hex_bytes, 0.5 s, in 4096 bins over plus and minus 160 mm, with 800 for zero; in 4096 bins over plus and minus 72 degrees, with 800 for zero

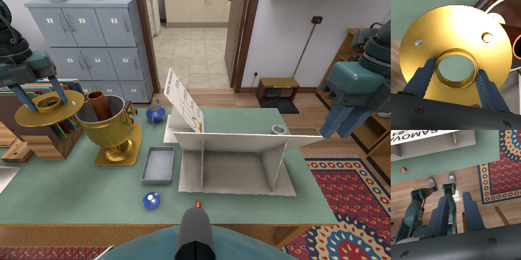R 259 230 231, 0 100 0, 100 0 1, 22. L -393 280 390, 0 100 0, 85 -1 53, 61. Base. Head 0 45. Camera 610, 0 70 71, 100 0 0

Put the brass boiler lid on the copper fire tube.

800800800800800800CCF8688A27FD7FD80087A87D800800800800800
